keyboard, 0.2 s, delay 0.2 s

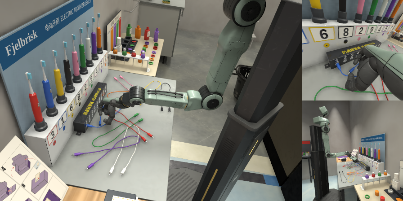R -164 785 842, -37 90 -24, -53 1 85, 23, tips 22 27 129, 22 85 131, 8 52 90, -13 49 80. Base. Camera 844, 7 60 80, 99 -11 0

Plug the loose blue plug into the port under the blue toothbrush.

> d1 f4 w8 x1
